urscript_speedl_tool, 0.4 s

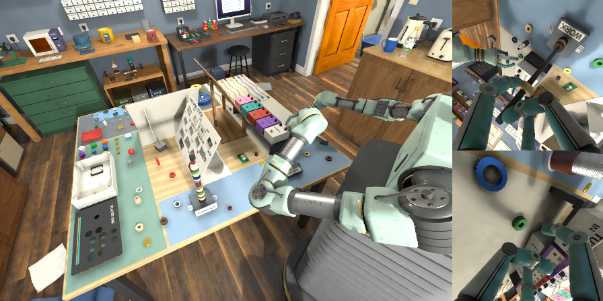R 341 805 978, -65 75 -11, -74 -66 -13, 51, tips 0 29 102, 31 18 147, -31 18 147. L 278 609 705, 11 76 65, -13 66 -74, 35, tips 0 -29 103, 19 -10 147, -24 -11 148. Base. Camera 857, -4 70 71, 100 5 0

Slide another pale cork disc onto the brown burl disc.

speedl(in_tool([0.000, 0.000, 0.000, 0.00, 0.00, 0.00]), a=5) # right
rq_move(163) # right
set_thumb([0.000, 0.000, 0.000]) # right
set_index([0.000, 0.000, 0.000]) # right
set_middle([0.000, 0.000, 0.000]) # right
speedl(in_tool([0.000, 0.130, 0.148, 0.00, 0.00, 0.00]), a=5) # left
rq_move(219) # left
set_thumb([0.000, 0.000, 0.000]) # left
set_index([0.000, 0.000, 0.000]) # left
set_middle([0.000, 0.000, 0.000]) # left
set_base([0.000, 0.000, 0.000])
